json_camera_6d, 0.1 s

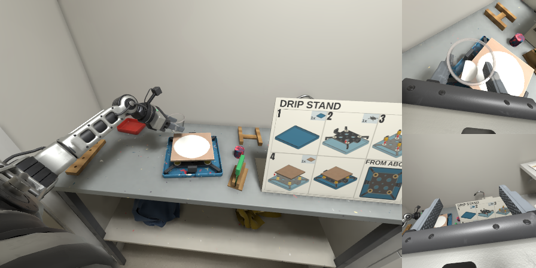R 344 -138 39, 6 -45 89, 100 4 -5, 110. L -93 -37 685, 67 24 70, 52 52 -68, 58. Base. Head 33 38. Camera 500, 0 -79 -61
{"right": {"position": [0.344, -0.138, 0.039], "rotation": [0.008, -0.893, -0.450, 0.998, 0.036, -0.053], "gripper": 0.110}, "left": {"position": [-0.093, -0.037, 0.685], "rotation": [0.527, -0.820, -0.223, 0.523, 0.519, -0.676], "gripper": 0.058}, "base": [0.000, 0.000, 0.000], "head": [0.577, 0.661]}

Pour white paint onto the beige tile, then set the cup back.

{"right": {"position": [0.345, -0.138, 0.039], "rotation": [0.009, -0.893, -0.450, 0.998, 0.037, -0.053], "gripper": 0.110}, "left": {"position": [-0.123, -0.055, 0.729], "rotation": [0.473, -0.865, -0.167, 0.641, 0.468, -0.609], "gripper": 0.055}, "base": [0.000, 0.000, 0.000], "head": [0.575, 0.659]}
